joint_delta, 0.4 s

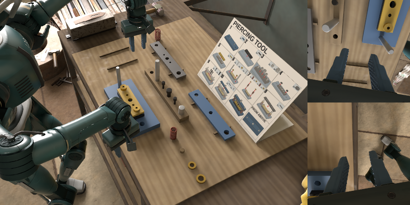R joints 120 39 -125 102 -70 72 99, 465 -198 144, 1 0 -100, -72 -69 0, 35. L joints 113 42 -98 92 -72 97 -15, 481 209 246, -1 -1 -100, -90 -44 1, 34. Torso joints 427. Base. Camera 605 -768 1065, -4 65 -76, 100 6 -1

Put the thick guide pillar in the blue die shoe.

R501500500500501501500500 L452447471333465463547500 B500500500
